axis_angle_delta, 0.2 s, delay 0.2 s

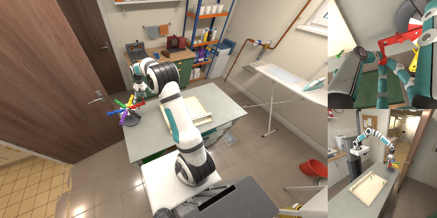R 700 66 279, 0 0 -100, 95 30 0, 11, tips 0 -13 144, 100 -33 140, 8 11 145, -8 11 145, -95 -31 143. Base. Camera 15 159 933, 58 -25 -78, -39 -92 0

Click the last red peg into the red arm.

position: 0.6 1.0 0.0; rotation: 0.04 0.09 0.99 2.6; gripper: 1.3; thumb: 0.0 2.9 -2.3; index: 0.0 0.0 0.0; middle: -1.6 -2.2 -2.0; ring: 1.6 -2.3 -2.1; little: -0.5 -0.1 -0.3
base: 0.0 0.0 0.0
